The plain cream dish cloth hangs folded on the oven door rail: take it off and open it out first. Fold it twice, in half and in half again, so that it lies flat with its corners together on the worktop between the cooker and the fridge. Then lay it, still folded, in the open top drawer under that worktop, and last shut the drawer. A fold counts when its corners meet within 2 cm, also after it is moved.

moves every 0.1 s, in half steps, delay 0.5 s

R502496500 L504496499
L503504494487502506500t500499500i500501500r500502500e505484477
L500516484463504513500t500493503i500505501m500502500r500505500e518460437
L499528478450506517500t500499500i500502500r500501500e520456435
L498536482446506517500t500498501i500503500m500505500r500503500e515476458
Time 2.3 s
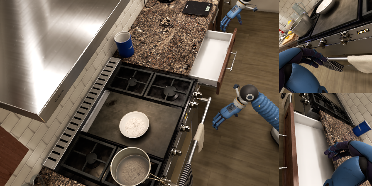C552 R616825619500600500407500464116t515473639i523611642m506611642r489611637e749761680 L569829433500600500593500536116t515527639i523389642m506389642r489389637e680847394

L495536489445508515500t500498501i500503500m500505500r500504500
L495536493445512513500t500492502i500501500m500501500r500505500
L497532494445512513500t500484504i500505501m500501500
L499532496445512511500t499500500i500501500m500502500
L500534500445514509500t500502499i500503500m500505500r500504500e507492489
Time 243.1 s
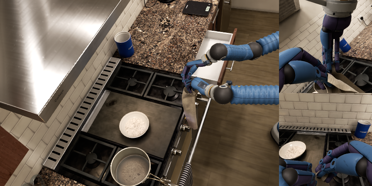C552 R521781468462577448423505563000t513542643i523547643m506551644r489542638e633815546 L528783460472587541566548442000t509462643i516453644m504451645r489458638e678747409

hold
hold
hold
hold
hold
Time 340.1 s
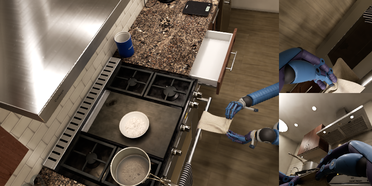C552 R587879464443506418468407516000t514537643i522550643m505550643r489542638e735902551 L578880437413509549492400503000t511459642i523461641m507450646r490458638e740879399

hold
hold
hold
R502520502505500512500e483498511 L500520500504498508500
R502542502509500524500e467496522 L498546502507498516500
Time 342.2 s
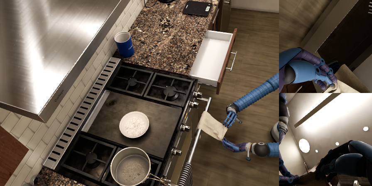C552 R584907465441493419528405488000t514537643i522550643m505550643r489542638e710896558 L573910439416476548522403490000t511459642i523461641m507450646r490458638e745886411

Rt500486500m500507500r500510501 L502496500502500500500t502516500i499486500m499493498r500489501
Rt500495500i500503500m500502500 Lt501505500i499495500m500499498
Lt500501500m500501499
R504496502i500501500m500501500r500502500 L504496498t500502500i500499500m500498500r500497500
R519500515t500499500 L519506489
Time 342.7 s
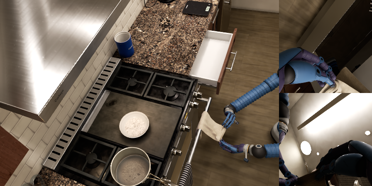C552 R582912466442492419534407485002t514536644i523552642m506554642r490549637e706894558 L570915441417471548527404489000t512461644i523455641m507446645r490451637e742886414

R535504528t500498500i500501500m500502500r500502500 L535516478
R544504534i500501500m500501500 L543518472t500503500i500497500m500497500r500497500
R542500532i500501500m500501500r500502500 L541512470t500502500m500498500
R535496528498502496500e536510530 L534504466498500496500t500503500i500497500m500497500r500497500
R529488523494506492500e536508534 L528492461495500490500
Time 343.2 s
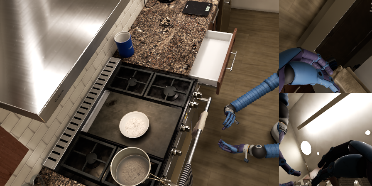C552 R582912466442492419534407485026t515521645i523562642m506562642r490562638e707894558 L570915440417471547527404488027t515480644i523438642m506438642r490437638e742886414

R525480517491508486500e536508534 L522478457493500484500
R523476513489510485500e538508532 L520470455491500480500
R523474513489510485500e538506530 L516462451491500480500
R521472513489510483500e539506526 L516464453491502480500
R521470511489512483500e545508512 L514462453491502480500
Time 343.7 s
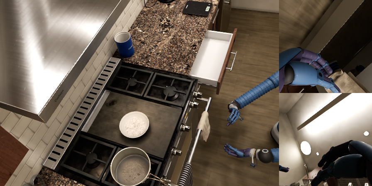C552 R592913475441493419532406485029t515519645i523563642m506564642r490565638e718898567 L580919433416472547526404489035t515483644i523434642m506434642r490433638e751889409

R519472511489512485500e548510498 L514466455491500482500
R512482507491506490500e530506490 L509476472495500488500
hold
L500496500500500500500
hold
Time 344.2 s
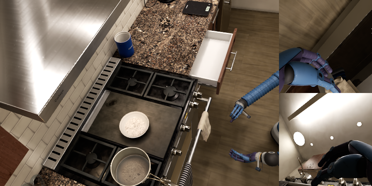C552 R597908479434495425519402491029t515519645i523564642m506564642r490565638e729900576 L584914422413488548511401495037t515485644i523433642m506432642r490432638e755884395

hold
hold
L500494502
L500494504
hold
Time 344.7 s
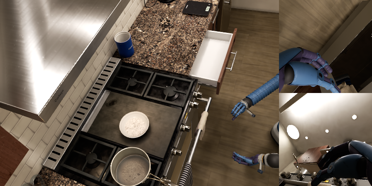C552 R599904480430496429509400496029t515519645i523564642m506564642r490565638e736902576 L586909414413500549500400500037t515485644i523433642m506432642r490432638e755881389

hold
hold
hold
hold
hold
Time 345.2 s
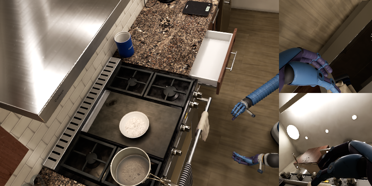C552 R599904480430496429509400496029t515519645i523564642m506564642r490565638e736902576 L586909414413500549500400500037t515485644i523433642m506432642r490432638e755881389

hold
hold
hold
hold
hold
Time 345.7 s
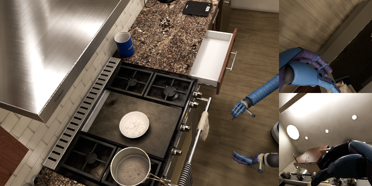C552 R599904480430496429509400496029t515519645i523564642m506564642r490565638e736902576 L586909414413500549500400500037t515485644i523433642m506432642r490432638e755881389

hold
hold
hold
hold
hold
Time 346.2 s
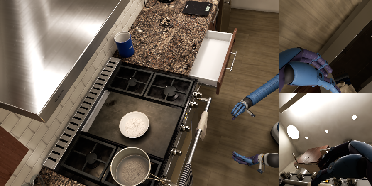C552 R599904480430496429509400496029t515519645i523564642m506564642r490565638e736902576 L586909414413500549500400500037t515485644i523433642m506432642r490432638e755881389

R492494500490500491500 L493484510498502498500t500499500m500501500
R484492501477498479500r500499500 L483472519498504494500t500496500i500501500r500501500
R482490501471498475500 L477466523498504494500t500499500
R482490501471500475500 L479468523498504494500t500497500i500501500m500501500r500502500
R482490501471500475500 L481466523498504494500t500492500i500504499m500503499
R482490501471498477500t500501500i500499500m500499500 L481466521498502492500t500499500i500502500m500502500r500502500e464482498
